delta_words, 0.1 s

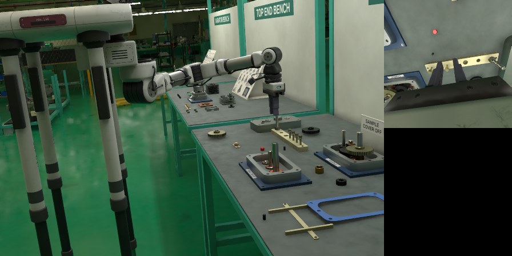R 303 344 1587, 0 100 0, -20 1 98, 25. Base. Camera 1309, -2 23 97, 100 9 0

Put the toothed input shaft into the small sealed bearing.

R right 13 up 2 away 52 ccw 1 open 3 B500500500
